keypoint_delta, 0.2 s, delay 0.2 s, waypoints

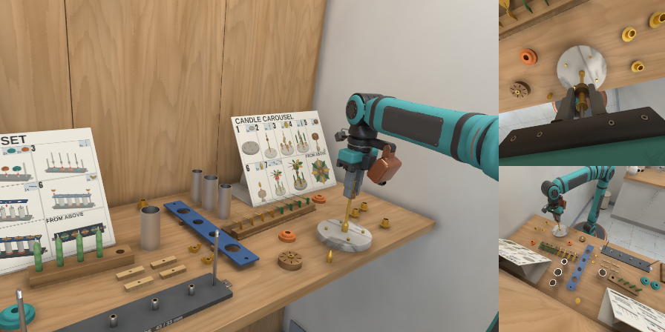R 310 374 960, 0 100 0, 79 0 61, 25. Camera 517, 3 32 95, 100 -8 0

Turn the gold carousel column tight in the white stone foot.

R500499500493501493508501506
